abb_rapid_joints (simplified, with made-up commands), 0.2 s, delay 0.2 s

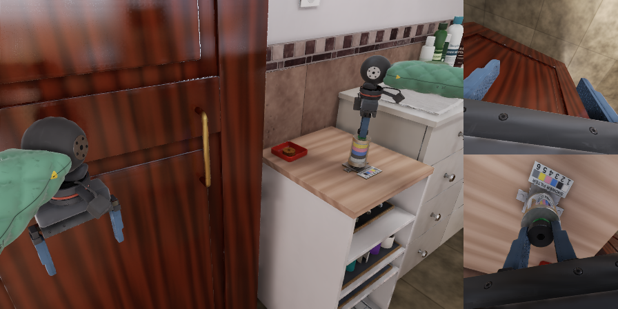R joints 131 71 -124 95 -77 93 170, 730 -599 138, 1 0 -100, -51 86 0, 30. L joints 111 55 -97 103 -76 97 -131, 751 313 171, 0 0 -100, 0 100 0, 110. Torso joints 443. Base. Camera 244 397 596, 67 -57 -47, -65 -76 -1
T_ROB_R: MoveAbsJ [130.6,70.7,-123.9,95.0,-77.2,93.1,169.9], v10, fine, tool0;
T_ROB_R: g_MoveTo 30.5;
T_ROB_L: MoveAbsJ [111.5,54.7,-97.0,103.5,-75.8,97.1,-131.1], v10, fine, tool0;
T_ROB_L: g_MoveTo 110.0;
Set_torso [443.1];
Set_base [0.0,0.0,0.0];

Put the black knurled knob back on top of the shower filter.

T_ROB_R: MoveAbsJ [130.6,70.7,-123.8,94.9,-77.1,93.3,169.3], v10, fine, tool0;
T_ROB_R: g_MoveTo 42.5;
